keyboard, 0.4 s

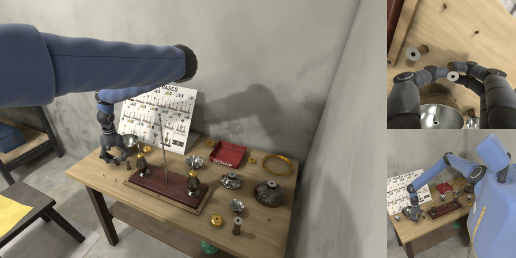R -414 745 862, -2 100 0, -100 -2 -5, 6, tips 0 -16 158, 15 11 159, -15 13 160. Base. Camera 1493, -1 54 84, 100 2 0

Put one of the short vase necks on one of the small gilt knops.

> r11 x6 thumb 0 2 -1 index 0 -1 -1 middle 0 -1 -1
